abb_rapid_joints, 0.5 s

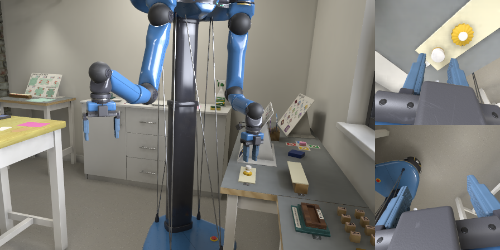R joints 48 13 102 0 -115 -48, 360 -531 1038, 0 0 -100, 0 -100 0, 94. L joints -17 -7 97 0 -91 15, 378 126 883, 0 0 -100, -2 -100 0, 38. Torso joints 841. Base. Camera 1399 -686 1318, -88 42 -22, 42 91 4
T_ROB_R: MoveAbsJ [48.5,13.1,102.1,0.0,-115.2,-48.5], vmax, fine, tool0;
T_ROB_R: g_MoveTo 94.0;
T_ROB_L: MoveAbsJ [-16.6,-6.9,97.5,0.0,-90.6,15.5], vmax, fine, tool0;
T_ROB_L: g_MoveTo 38.5;
Set_torso [840.7];
Set_base [0.0,0.0,0.0];

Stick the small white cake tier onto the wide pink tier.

T_ROB_L: MoveAbsJ [-17.0,-6.8,94.5,0.1,-87.6,15.8], vmax, fine, tool0;
